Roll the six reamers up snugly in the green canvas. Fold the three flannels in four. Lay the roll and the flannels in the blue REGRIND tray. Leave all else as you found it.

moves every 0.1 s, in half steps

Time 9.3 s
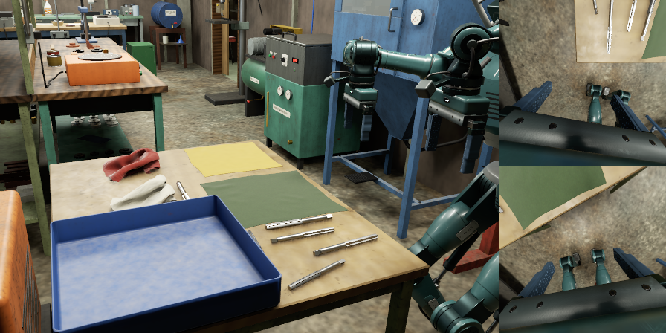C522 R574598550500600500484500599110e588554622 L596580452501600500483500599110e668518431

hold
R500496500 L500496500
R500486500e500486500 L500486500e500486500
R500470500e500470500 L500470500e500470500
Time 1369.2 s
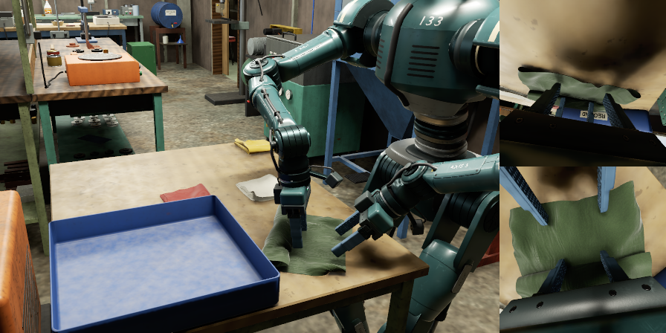C522 R529629462513599497476500403064e509558536 L549629457435574517475500403080e612552389

R510472506 L497480490
R510474506 L496484491
R506480504 L497488495
R504488500 L498492496
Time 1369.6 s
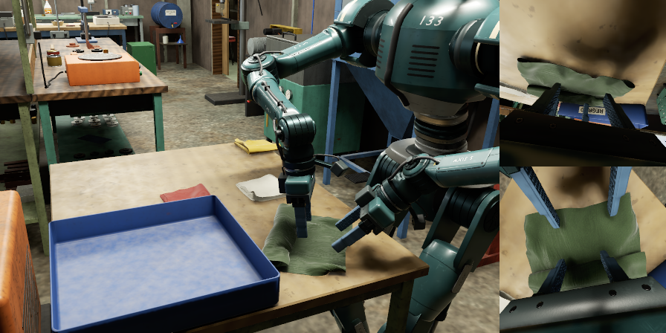C522 R531624464513599496476500403064e507556537 L548626455435574516476500403080e614549388

hold
R500498500
L500500500500502500500
hold
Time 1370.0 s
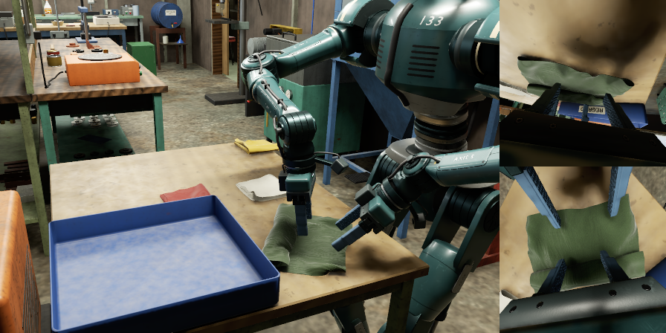C522 R531623463513599497476500403064e507555537 L548625455435574517475500403080e614548388

hold
R504502503500500500480 L501500497499500498464
R509500509 L499500494497500495500
R518500518501500502500 L499498485496498487500e492482497
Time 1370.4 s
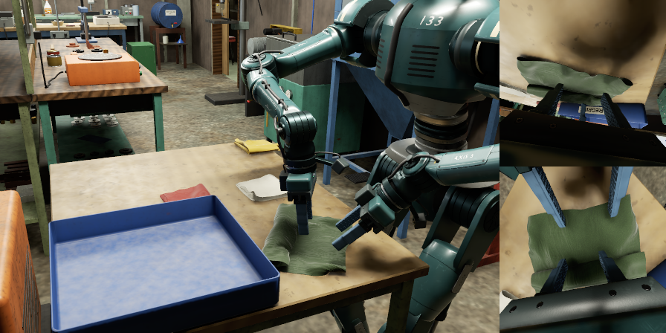C522 R532623464513599497476500403054e507555537 L548625454437576516475500403067e613547387

R527498527500500504500 L499496476494498479500e489472496
R535496534501500506500 L498494470494500474500e479458499
R539496538503500505500 L497494468493500472500e478458500
R539498538503500505500 L499494467492498470500e480464501
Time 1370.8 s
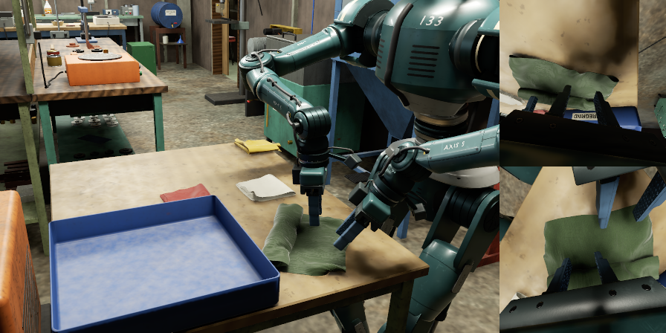C522 R539622471510600497476500403044e506555541 L548624448451586513475500403044e610540387

R541498537501500506500 L499494467491498469500e479474504
R541500533501500506500 L500496469491500469500e479478504
R545502527503498505500 L501500470491500469500
R547504514503498505500 L500504473490500467500
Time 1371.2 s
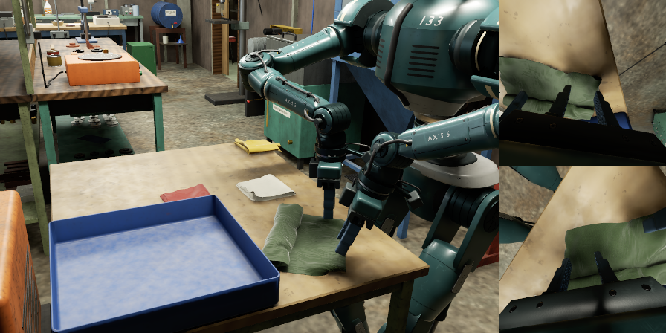C522 R548622478505600498476500403044e506555541 L548623441471595507476500403044e605534388

R550510506503500505500 L501508475491498464500
R547512501503500505500 L501508479492498466500
R544510498501500506500 L501508484492500470500
R530506498 L501506488494500479500
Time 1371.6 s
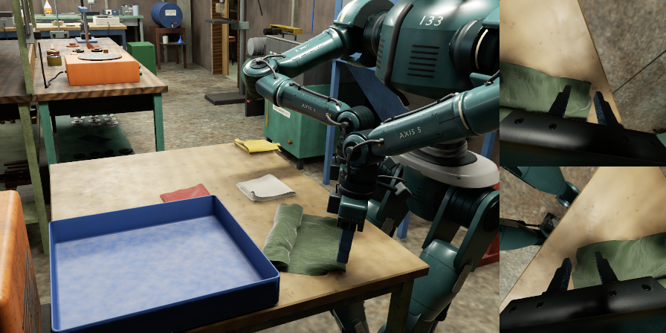C522 R558624479501600500476500403044e509558535 L548624437495600501476500403044e595530391

R515502499 L502502495496500488500
R504502500e501494493 L501500497
Re500494496
hold
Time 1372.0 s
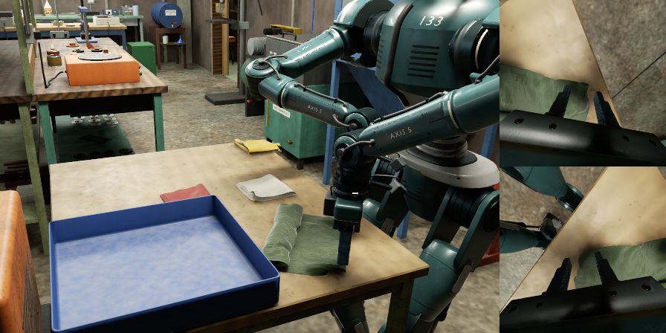C522 R560625479500600500476500403044e510558533 L548625436500600500476500403044e593530392

hold
R500502500500500500492 L500504500500500500491
R499504498 L499506503
R497508499 L499510503
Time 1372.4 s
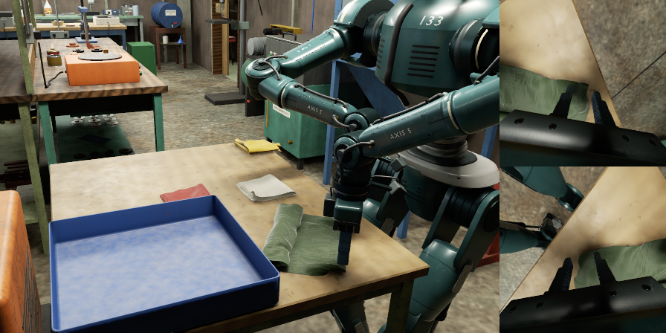C522 R560625479500600500476500403036e510558533 L548625436500600500476500403035e593531393

R497512499 L499514503
R497516499 L499518503
R498516496 L499518503
R499516498 L500518500
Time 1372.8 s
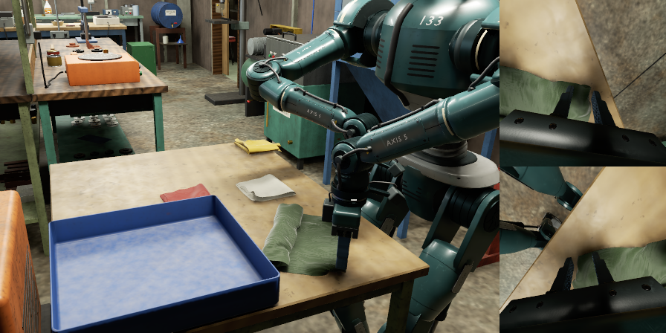C522 R559628478500600500476500403036e511559533 L548629437500600500476500403035e592533393

R500516500 L500516500
R498516501 L501516502
R498516501 L499516503
R500512500 L498512501
